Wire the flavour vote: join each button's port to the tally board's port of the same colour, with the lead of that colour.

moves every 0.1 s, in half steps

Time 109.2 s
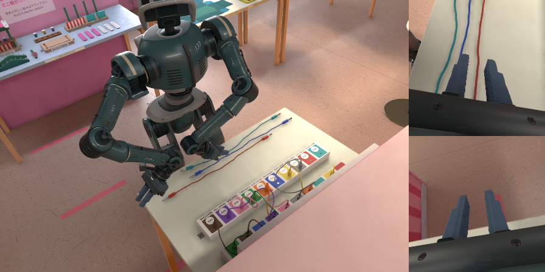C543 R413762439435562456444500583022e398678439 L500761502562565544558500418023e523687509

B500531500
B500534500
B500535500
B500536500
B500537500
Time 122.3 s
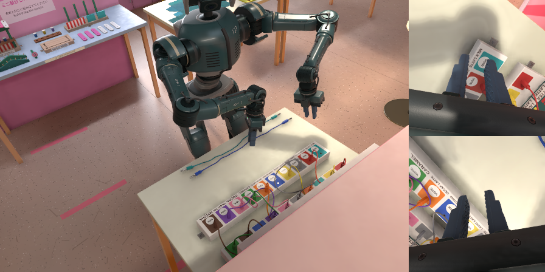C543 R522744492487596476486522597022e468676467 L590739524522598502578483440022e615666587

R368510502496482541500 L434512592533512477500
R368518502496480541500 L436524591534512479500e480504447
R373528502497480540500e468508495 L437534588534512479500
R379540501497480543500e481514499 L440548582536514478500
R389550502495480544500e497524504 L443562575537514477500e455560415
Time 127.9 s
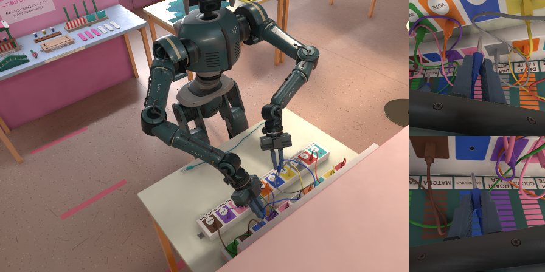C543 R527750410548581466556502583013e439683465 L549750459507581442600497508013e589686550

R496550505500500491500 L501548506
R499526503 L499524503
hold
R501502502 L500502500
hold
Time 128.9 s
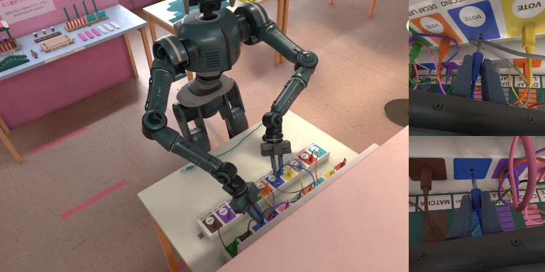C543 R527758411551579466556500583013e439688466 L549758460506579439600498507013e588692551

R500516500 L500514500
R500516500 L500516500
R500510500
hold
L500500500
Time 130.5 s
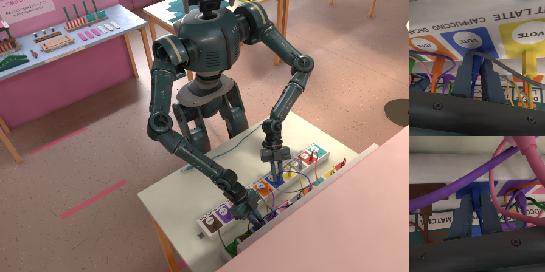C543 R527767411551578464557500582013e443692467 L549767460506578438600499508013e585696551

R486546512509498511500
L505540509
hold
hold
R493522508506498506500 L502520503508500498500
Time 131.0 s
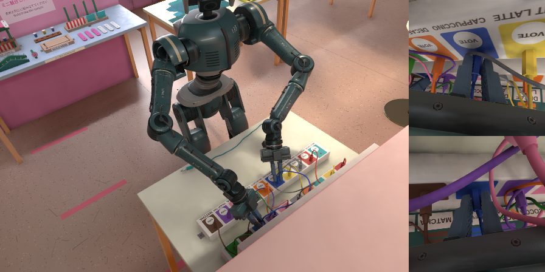C543 R527767411551578464557500582013e443692467 L549767460506578437600499508013e585697551

R499502503502498503500 L500502500503502498500
R501498502501500502500 L499498498
hold
hold
R499498503502498499510 L499498498500500500510
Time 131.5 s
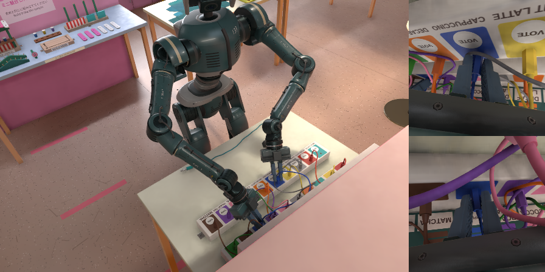C543 R527767411551579465557500582013e442692467 L549767460506578438600498507013e586696551

R499498503502498499509 L499498498500500500509
R501498502500500500500
hold
R498498501 L502498503
R488482507501500502500 L499484514502500499500
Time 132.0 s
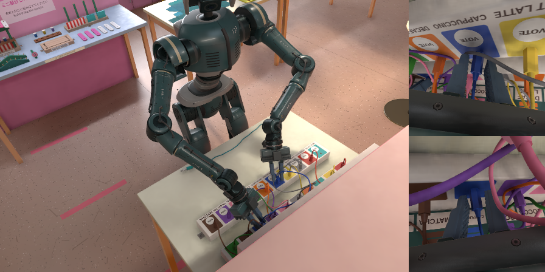C543 R527767411551579465556500583022e442692467 L549766460506578438600499507022e586696551

R478464514500498504500 L499466526505502497500
R468440525501492513500 L495446540513506495500e528452505
R461426533502488524500 L496436550522512490500e528436501
R461424540503484535500 L500442557532518484500e520428495
R462434551506480543500 L502454565540520482500
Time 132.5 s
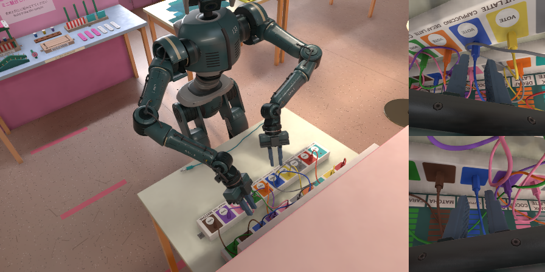C543 R518751418540587470549508587022e432681466 L549753471507586450600490498022e592683552

R458442565507478546500 L504464578544522480500
R450450578508478548500e494448497 L506472593544524480500
R439462596507478549500 L508480612544522480500
R432472609506478547500 L508486629542522481500e517462514
R426486614505478545500 L509492635542522481500e518466515
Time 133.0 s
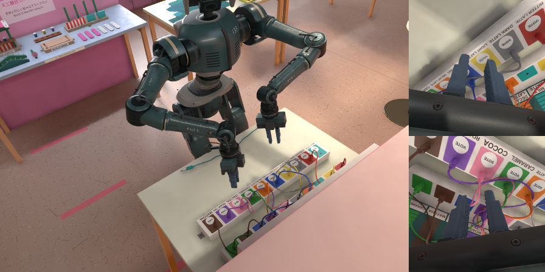C543 R504739440505598479525519595022e429669465 L550745497517597484594479472022e596671553

R425496615507478544500 L510498637542522481500e513478511
R424504618507480546500 L508502638542520481500e508488507
R427508619507480546500 L508506638542520481500
R427518616507480544500 L510514637542520481500
R428530613507480544500 L510524632540520482500
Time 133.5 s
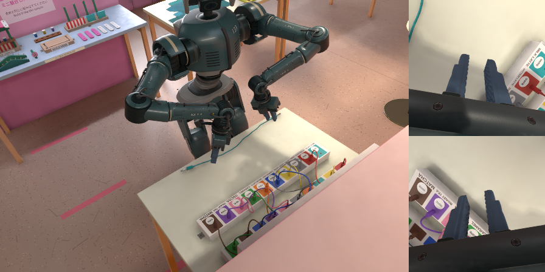C543 R484739471471594480498520598022e430667465 L553746533534593514582478446022e598668556

R431548607507480544500 L507536624540520482500e484526484
R437562600506478547500e577550491 L507548615542522481500
R447576585506478547500e595562497 L506556597544522480500
R457580567506478547500 L505560579544522480500
R470574549505482541500 L503556555539520483500
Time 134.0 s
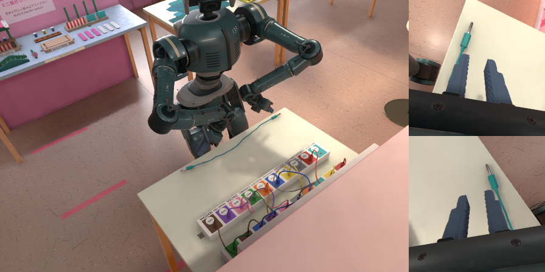C543 R468756494439575475472509596022e451682465 L555759561555575538566490425022e590680549

R481560531505484534500 L502546536532516487500
R490544515505488525500 L501534518522512490500
R497532506503492517500 L501524506515508494500
L500512500508504498500
R500504500
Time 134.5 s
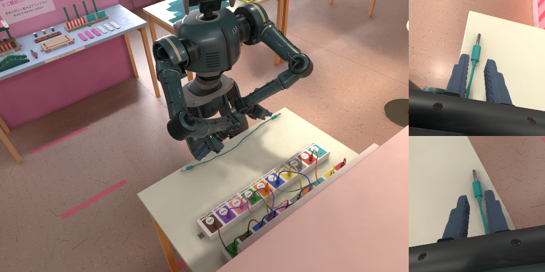C543 R466767499427561470462500592022e462693469 L555767566564562545557500418022e582690546

hold
hold
R487508493 L511508508
R472518486500498500500 L525518516
R460530481 L536530523
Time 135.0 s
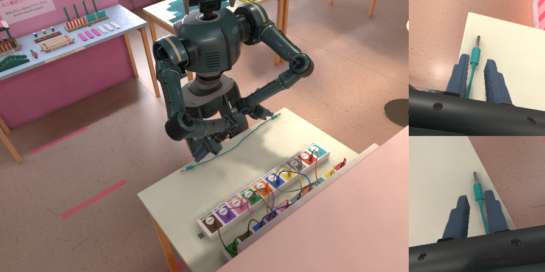C543 R464768498427562470462500592022e460693469 L557768567564562545557500418022e583690547

R460540481500498500500 L538540522500502500500
R472542486 L527542515
R489536492 L511536508
R499524498 L502524503
R500514500 L500512500
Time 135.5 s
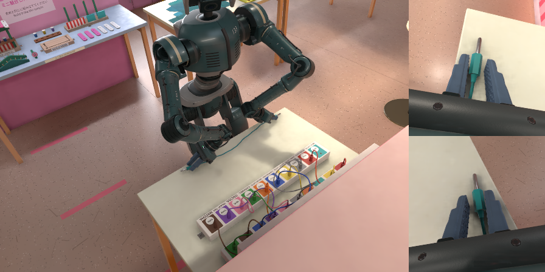C543 R457778494427561469461500592022e456697469 L564778571565562545557501418022e585695550

L499504498
hold
hold
R500504500500500500478 L499504498500500500478
hold
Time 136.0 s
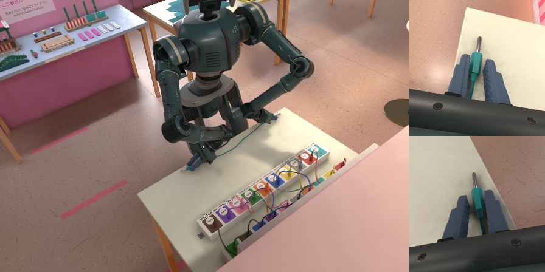C543 R457778495427561469461500592019e456697470 L563778571565561545557500417015e584695550

hold
hold
hold
hold
R506488499500504491500 L497488495493494504500
R515470498498512485500 L494470490488488507500
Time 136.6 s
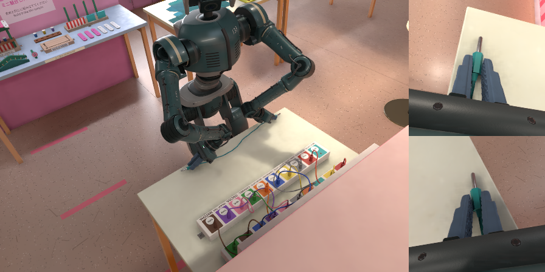C543 R457777495428563470462501592013e456697469 L563777571564562545558499418013e585695550

R527448492498520480500e473452481 L500450479482480508500e539444513
R540436485496526477500e469442481 L509438472476474511500e554428523
R558426477495530471500e465436483 L518428462472470511500e564416537
R574420472493532467500 L525420454469468510500
R588418469493530467500 L527420446469468510500
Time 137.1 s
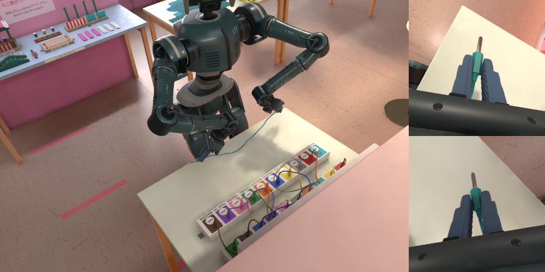C543 R473758489442580484489512599013e447682464 L567758561545580541578487439013e600675558

R596424467492528470500 L530426442471472509500
R602432466492524473500 L532434439473476506500
R609438466493522474500 L533440436475478505500
R614448466494520476500e548470500 L532448434475480505500
R618454466492518477500 L534456433475480505500
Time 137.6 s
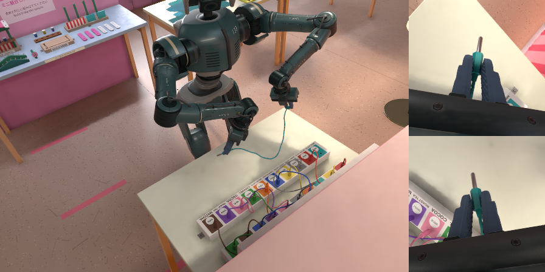C543 R501741480459591489514518597013e453672464 L575741544532590528590480461013e609660572

R620462465491518475500 L533462431475482505500
R623468466490516474500 L534468430473482506500e509480525
R625476465490516474500 L534476430473484506500e506484519
R626482464490514474500 L534482430472486504500
R628488463490512474500 L534488430472486504500
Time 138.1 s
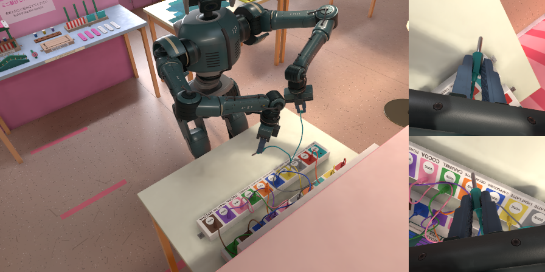C543 R535733471479597486533521592013e471669467 L584734525524596510596478481013e611656578

R629492465489512472500 L533490429472486504500
R630496466489512472500e572502535 L534494430472488504500
R630498466489510472500e576500542 L534496430471490505500
R631498464488508470500 L533496431469492506500
R630500466486508467500 L533498431465492508500
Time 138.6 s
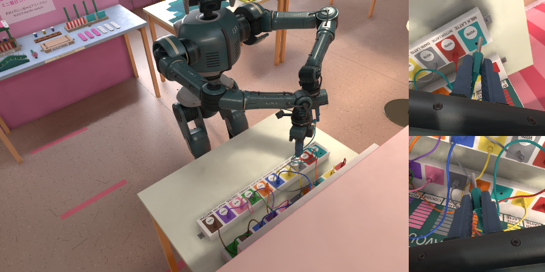C543 R570732462503598478548518586013e492670478 L593733506519597486598480496013e612659580

R624510467485506460500 L533506436459492509500e510520522
R611526470484504454500 L532522446456494511500
R580550476486504450500 L525546463452496513500
R547570485489502451500 L517566481451498516500
R514584492492500457500 L509580500460500515500
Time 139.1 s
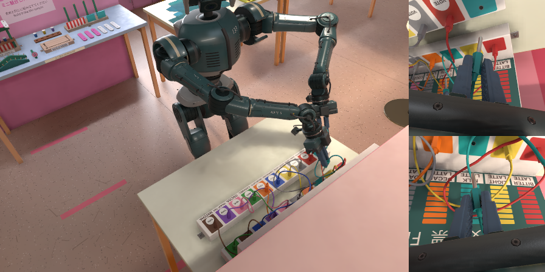C543 R592743456540585467557505582013e498680484 L600744496510585449599493507013e616669590

R496586500493498467500e454552475 L502580508470500512500
R492572502496498481500e475538491 L500566509483500507500
R497548502 L498544505493500504500
R498524501 L499522503498500501500
R498510501500500500500
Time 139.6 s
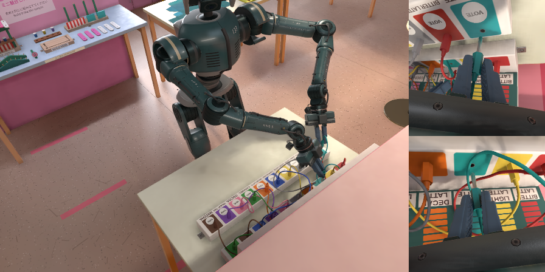C543 R591756456550579466556500583013e492689481 L600756497506579439600498508013e616680596

hold
L500500500
R500502500
R503508496 L502506499
R506514494 L503512496
R501514493 L501514497
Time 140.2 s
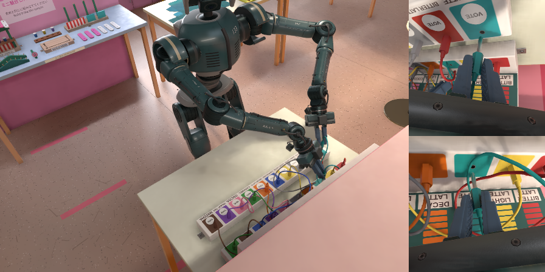C543 R591758456550579466556500583013e493690483 L600757497506579440600498507013e616681595

R491508491 L502514499
R484504488 L500516500
R482502489 L498516501
R487500493
R492498498 L500504500
